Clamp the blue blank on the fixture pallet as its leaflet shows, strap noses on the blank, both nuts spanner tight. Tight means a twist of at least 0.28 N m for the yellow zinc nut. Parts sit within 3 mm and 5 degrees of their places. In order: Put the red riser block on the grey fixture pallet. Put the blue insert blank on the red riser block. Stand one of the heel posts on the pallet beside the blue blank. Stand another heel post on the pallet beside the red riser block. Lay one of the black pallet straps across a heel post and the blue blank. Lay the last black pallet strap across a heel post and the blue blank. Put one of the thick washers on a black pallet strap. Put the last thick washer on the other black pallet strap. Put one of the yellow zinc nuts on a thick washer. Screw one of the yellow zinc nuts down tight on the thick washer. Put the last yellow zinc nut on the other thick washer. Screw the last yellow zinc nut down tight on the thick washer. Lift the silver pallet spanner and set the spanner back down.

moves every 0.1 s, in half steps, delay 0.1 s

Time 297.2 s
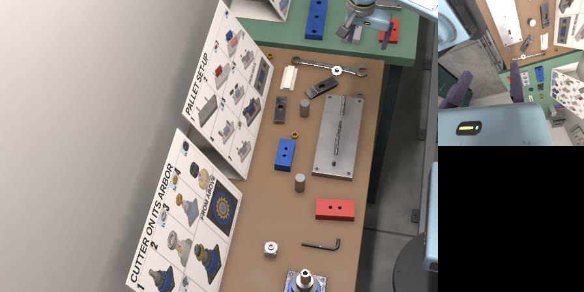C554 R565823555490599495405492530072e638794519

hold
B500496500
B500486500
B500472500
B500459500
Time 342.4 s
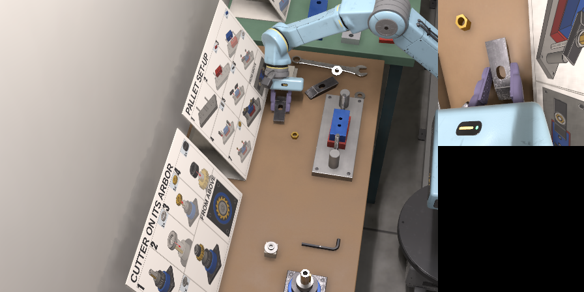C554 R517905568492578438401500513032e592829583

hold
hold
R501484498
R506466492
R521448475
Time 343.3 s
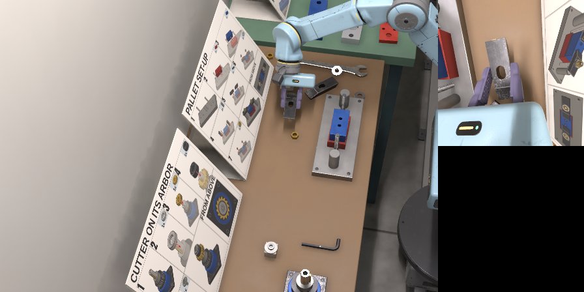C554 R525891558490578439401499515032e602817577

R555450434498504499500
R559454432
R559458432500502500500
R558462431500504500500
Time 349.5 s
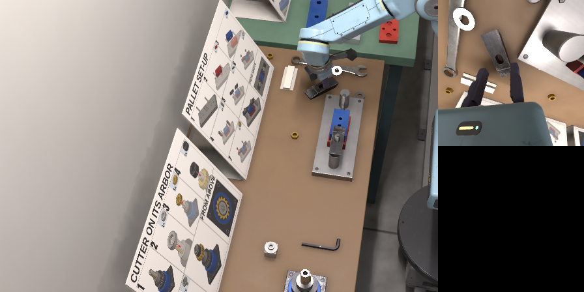C554 R554896582519598509547500411041e616807576

hold
R500502500
hold
hold
R500508500499502502500
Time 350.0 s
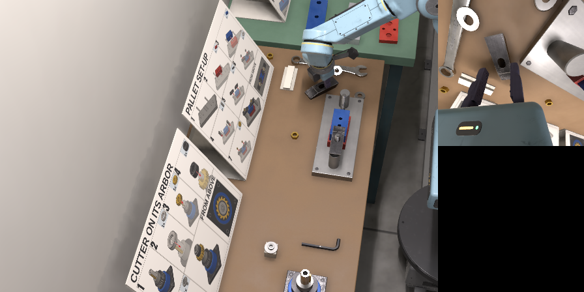C554 R555897583517598511552500414041e617806576

R500518500
R500528500e488510514
R498534499e486512514
R499530502499500502500e487510510
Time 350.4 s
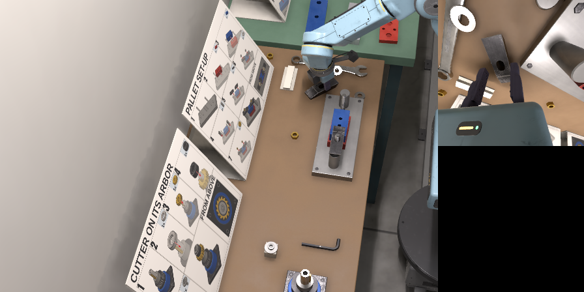C554 R555901583517598510551500414041e616807578

R499522502499500502460e489508504
R497512503
R497504503
R499502502
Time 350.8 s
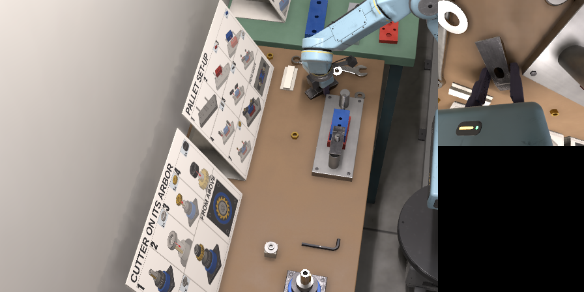C554 R554906584516598509551500414032e613809579

hold
hold
R500484500500496500500
R501466496500488500500
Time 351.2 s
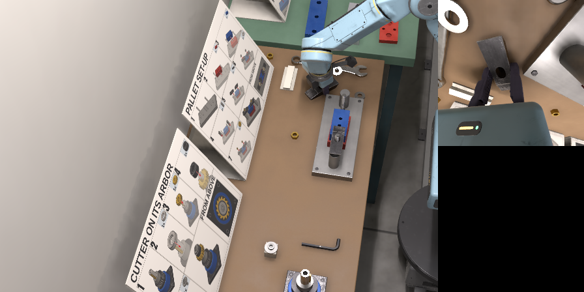C554 R554906584516598509551500414031e613809579

R504440483500472500500
R509422468500456500500
R516414453501448498500
R524418447501446498500
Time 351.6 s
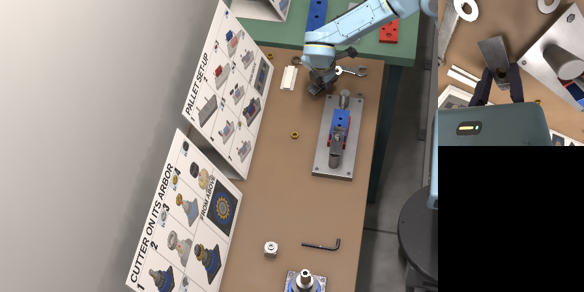C554 R555895580514598512567500426031e620805576

R528426442502444501500
R533434439500444500500
R537456440500450500500
R537478447500462500500
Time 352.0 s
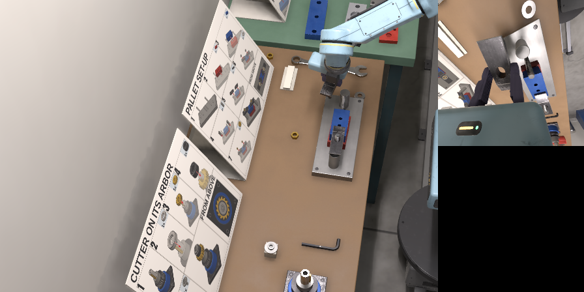C554 R562878567507598518592500461031e633798568

R529496462500478500500
R518510479500492500500
R509510492
hold
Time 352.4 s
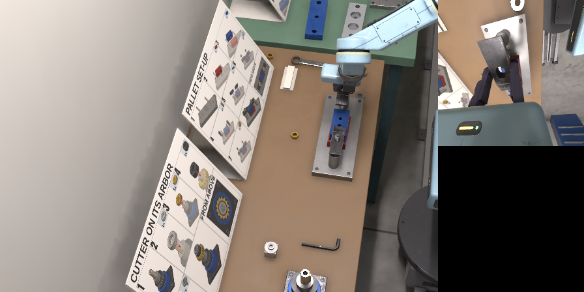C554 R568877559504598519598500479031e640795564

hold
hold
R498500499
R498502499499500502500
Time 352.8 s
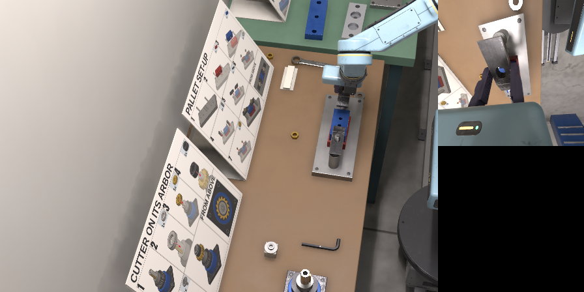C554 R568877559504598519598500479031e641795564

R498504499
R500504500
R500506500
R500508500
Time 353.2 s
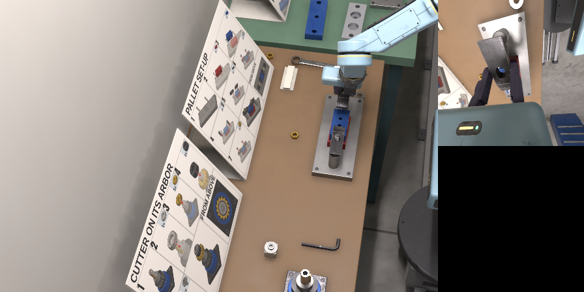C554 R568878558503598519598501479031e640795564

R500508500
R500508500
R500510500
R500510500
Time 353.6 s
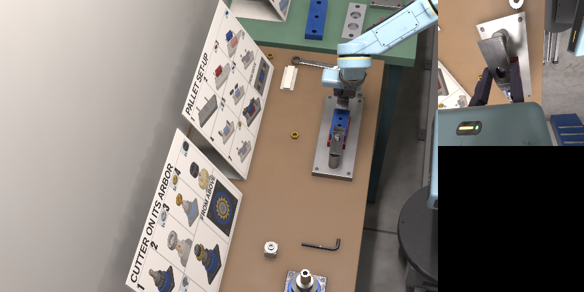C554 R568881558503598519598501479031e639795565

R500508500
R500508500
R500508500
R500508500
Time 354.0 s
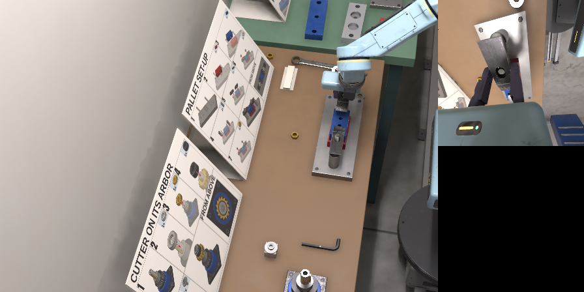C554 R568883559503598519598501479031e638796565

R500508500
R500510500
R500510500
R500508500
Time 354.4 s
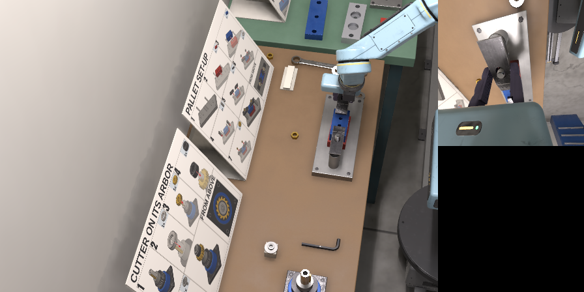C554 R568886559503598519598501479031e637796565

R500508500
R500508500
R500506500
hold
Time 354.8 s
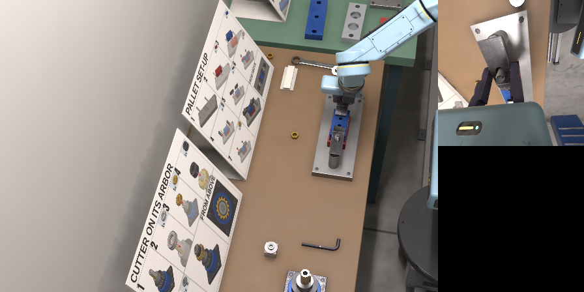C554 R568887559503598519598501479031e636797566

hold
R500504500500500500514
R500500500500500500509
R503500500
R506496500
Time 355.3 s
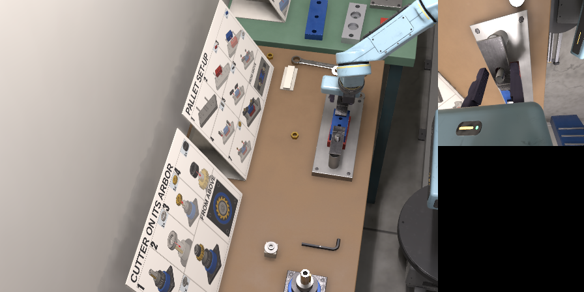C554 R568887559503598519598501479041e636797566

R504484498500502500500
R502472501500510500500
R504468511502538494500
R507472519503566490500
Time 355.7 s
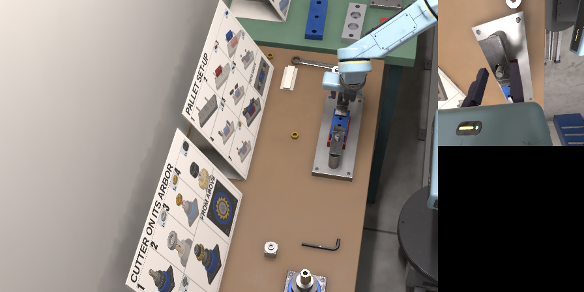C554 R569883559505598519596500472041e638796565

R505482525499584489500
R507488529492596491500
R505494535491600492500
R502498535490600494500
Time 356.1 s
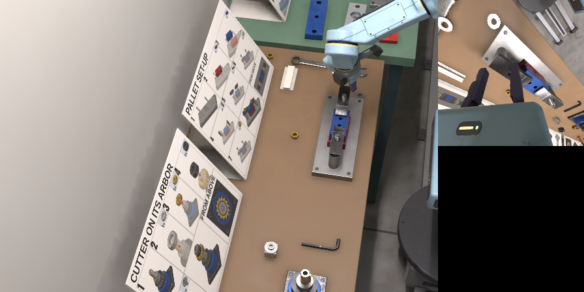C554 R570879565522597506558492419041e635797567

R500502534488598495500
R500504537488598498500
R499506538487600503500
R496508539486602504500
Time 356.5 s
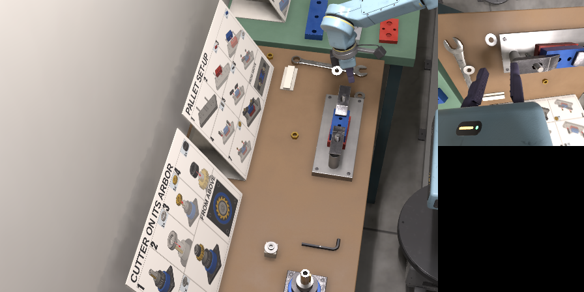C554 R570880573519596480486483403041e634798571

R495510540488600505500
R494512542489598507500
R494514542489598507500
R495512540486592504500
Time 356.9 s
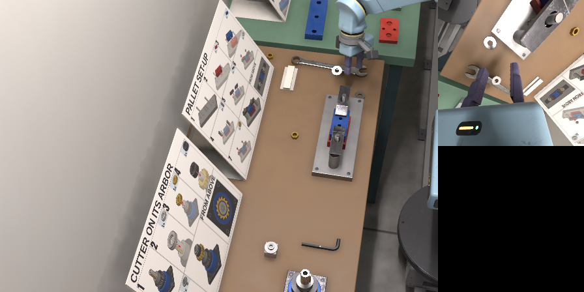C554 R569882582493594466423473442041e640796573

R496510533473578498500
R498508524461564496500
R494510523462560499500
R495510525468564504500
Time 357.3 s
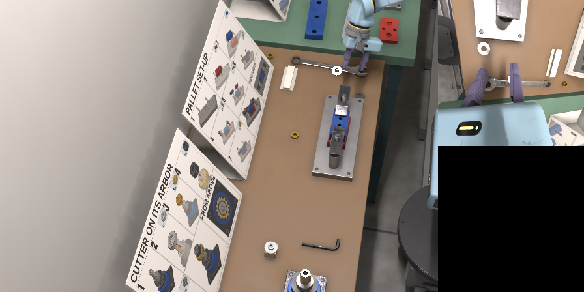C554 R568885589472585456405469501041e641796575

R493512530481568510500
R493514536491572511500
R495514535495570509500
R497514531497564510500
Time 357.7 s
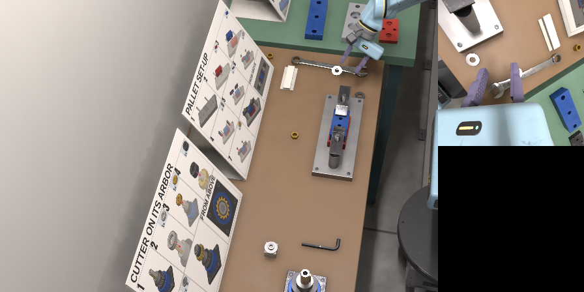C554 R566888596445577467421466552041e644796576

R498514527498556509500
R496514523499548507500
R496512520500542506500
R499510517500538506500
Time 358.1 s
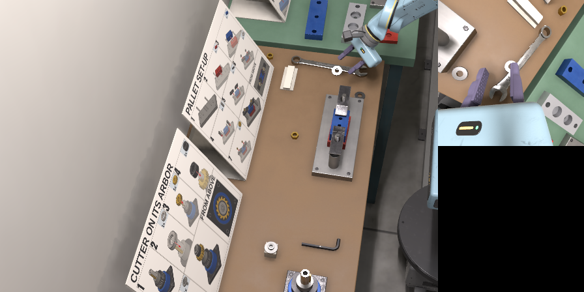C554 R566891602431572491451464579041e646795573

R498510514500536506500
R498512514500534506500
R498514514500532506500e480502483
R497514513500530506500e474504478
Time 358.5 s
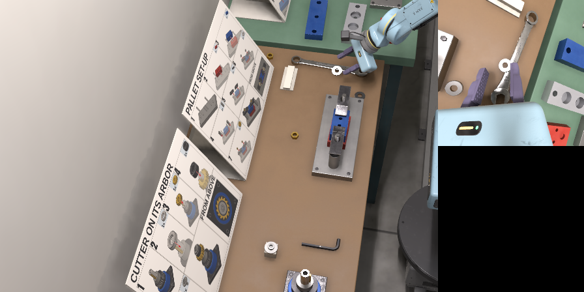C554 R565893605429569510476462589041e646795572

R498514509502526504500e475504479
R499510507502518501500
R499502504500510500500
hold
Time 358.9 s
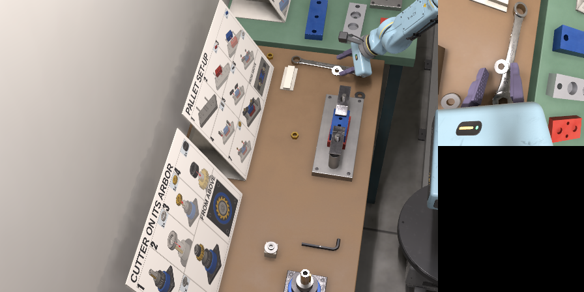C554 R565896607430568522491461592041e641795568

hold
R500500500
R497504500
R496512502499500502500
R492520504
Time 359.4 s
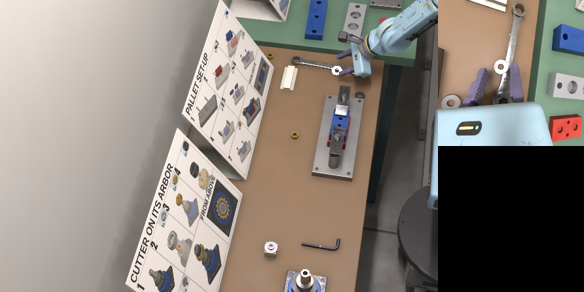C554 R565896607430568522492461592041e640796568

R492526504496498502500
R490526502
R493522502
R494514498500500500460
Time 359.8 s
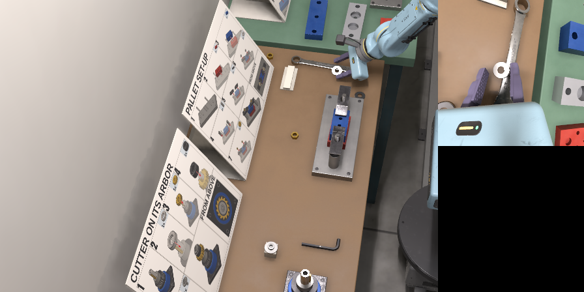C554 R563901608429568520492464593041e634798570

R497512497
R497510500
hold
R499504502
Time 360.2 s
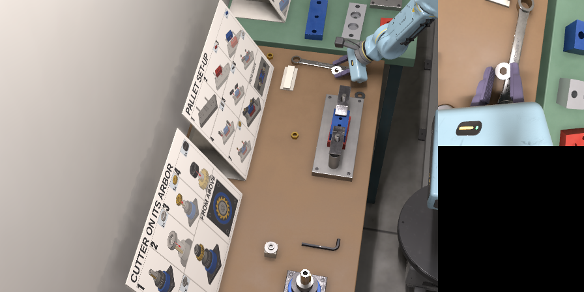C554 R562903607429568519491464593029e632798570

hold
hold
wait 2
R498490499498498499500
R498474496496494499500
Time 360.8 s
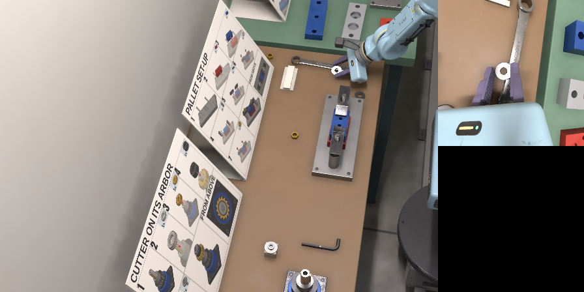C554 R562903607429567520492464593028e632798570

R497464485493486499500
R497472482493486499500
R499488492
hold
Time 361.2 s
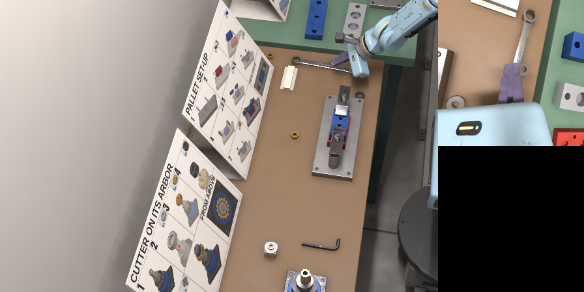C554 R562897605428569511484468593000e639796571

R498500499
hold
R500500500500500500540
R497496503497492500500
R495492506492482501500
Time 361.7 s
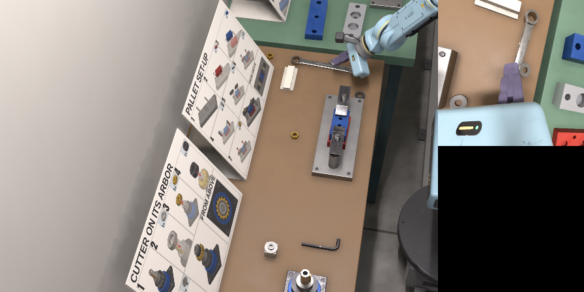C554 R562896604428569511483468593000e640796571

R495492512489476501500
R497496513487472500500
R497498513486470498500e490512544
R496500515486470498500
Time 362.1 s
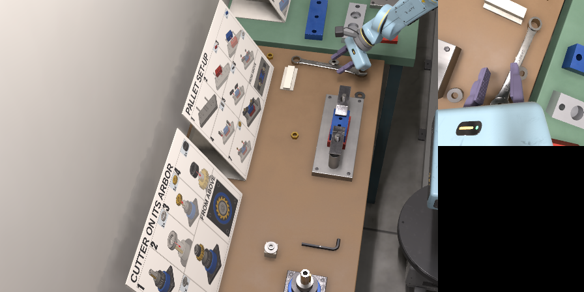C554 R561895606428569493468475591040e639797577

R494498516487468500500
R493502518484462497500
R495506525481452495500
R497508529480448496500
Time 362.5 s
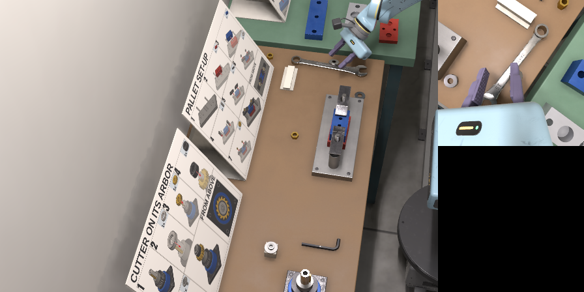C554 R560895610434568468445486583040e635801587

R498510527478446495500
R498514524480446493500
R497516519484456494500
R499512507490472497500
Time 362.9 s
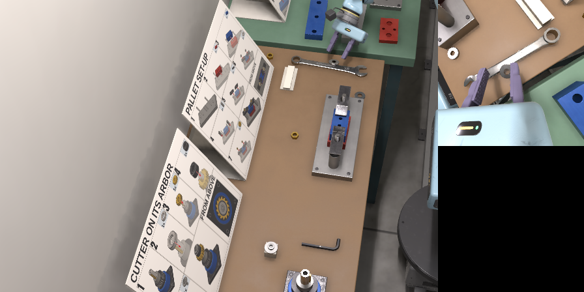C554 R559897616457562435417500555040e625812604

R499506502496486499500
hold
hold
R501500498500500500500
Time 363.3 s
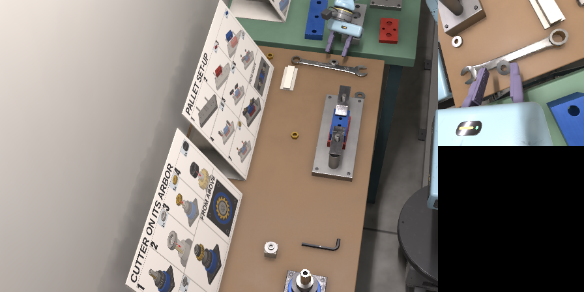C554 R559898617467560427410504544040e622817609

R500502500
R500508497
R498514493
R496520492
R496524492501500498500
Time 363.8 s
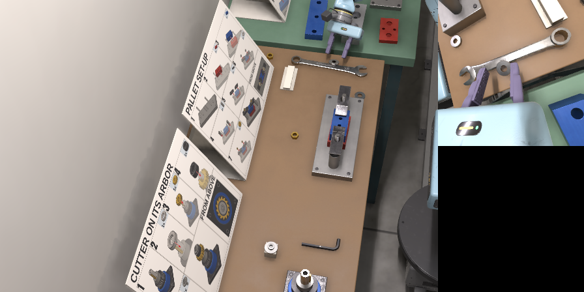C554 R559900616467560427410504544040e622818609

R499522492
R501516493500500500460
R501508496
R503502497
